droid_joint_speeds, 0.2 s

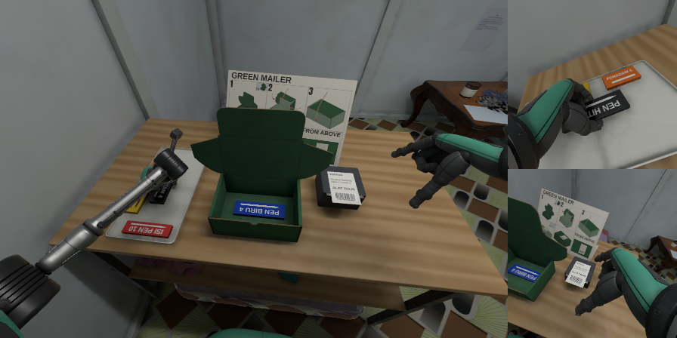R joints -2 56 18 134 66 -70 38, 432 -247 246, 8 42 -90, 100 0 9, 72, tips 15 -12 123, 16 106 124, 6 43 74, -10 40 66, -21 39 60. L joints 28 37 -33 92 1 -94 124, 535 363 19, 36 1 -93, 4 -100 0, 27, tips 15 -20 125, 15 -80 125, 7 -44 74, -10 -40 66, -22 -39 59. Torso joints 263. Base. Head 7 41. Camera 128 10 557, 68 9 -73, 12 -99 -1

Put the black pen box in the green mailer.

[-0.01, 0.00, 0.01, 0.00, 0.00, 0.00, 0.00, 0.26, 0.000, 0.000, 0.000, 0.000, 0.000, 0.000, 0.000, 0.000, 0.000, 0.000, 0.000, 0.000, 0.000, 0.000, 0.000, 0.00, 0.00, 0.00, 0.00, 0.00, 0.00, 0.00, 0.90, 0.008, -0.062, -0.018, 0.007, 0.080, -0.012, 0.000, 0.000, -0.012, 0.000, 0.000, -0.014, 0.004, 0.000, -0.010, 0.000, 0.000, 0.000, 0.00, 0.00, 0.00]
